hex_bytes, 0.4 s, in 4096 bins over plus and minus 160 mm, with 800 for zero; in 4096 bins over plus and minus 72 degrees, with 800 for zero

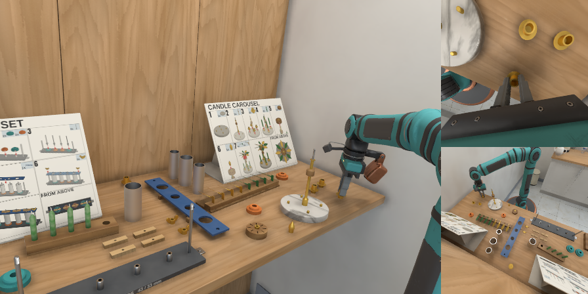R 457 474 1044, -7 100 1, 18 0 98, 17. Camera 517, 3 32 95, 100 -8 0

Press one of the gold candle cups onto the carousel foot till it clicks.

A285306C97E57FA950FFF
